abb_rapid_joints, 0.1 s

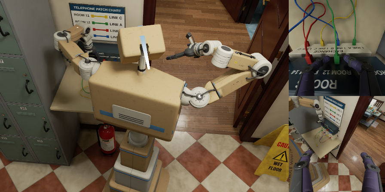R joints 127 49 -38 144 -78 33 -116, 248 -125 587, 48 64 -60, 84 -53 12, 126, tips 0 -74 146, 0 74 147. L joints 91 63 -100 77 -70 0 29, 440 506 189, 20 0 -98, -24 97 -5, 36, tips 0 26 146, 0 -26 147. Torso joints 709. Base. Camera -798 -248 1383, 64 18 -74, 32 -95 4
T_ROB_R: MoveAbsJ [127.5,49.0,-38.3,143.6,-77.8,33.5,-115.9], vmax, fine, tool0;
T_ROB_R: g_MoveTo 126.1;
T_ROB_R: Set_thumb [0.0,-74.4,146.1];
T_ROB_R: Set_index [0.0,73.6,146.7];
T_ROB_L: MoveAbsJ [90.9,62.5,-100.0,76.8,-69.9,-0.5,28.8], vmax, fine, tool0;
T_ROB_L: g_MoveTo 35.8;
T_ROB_L: Set_thumb [0.0,26.3,146.1];
T_ROB_L: Set_index [0.0,-26.1,146.6];
Set_torso [709.5];
Set_base [0.0,0.0,0.0];

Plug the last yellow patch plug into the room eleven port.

T_ROB_R: MoveAbsJ [127.5,49.0,-38.2,143.6,-77.8,33.5,-115.9], vmax, fine, tool0;
T_ROB_L: MoveAbsJ [91.8,63.8,-99.6,79.8,-71.6,-1.3,30.3], vmax, fine, tool0;
T_ROB_L: g_MoveTo 35.9;
T_ROB_L: Set_thumb [0.0,27.0,145.6];
T_ROB_L: Set_index [0.0,-26.9,146.5];
